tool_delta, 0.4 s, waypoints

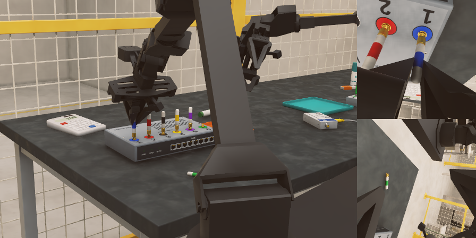R 167 182 1053, -17 48 -86, 14 -85 -50, 66. L -97 284 1041, -28 86 44, -85 0 -53, 8. Camera 376, 0 26 97, 100 -2 0

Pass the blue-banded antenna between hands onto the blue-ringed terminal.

R500500500502500501499 L500500500516499531492
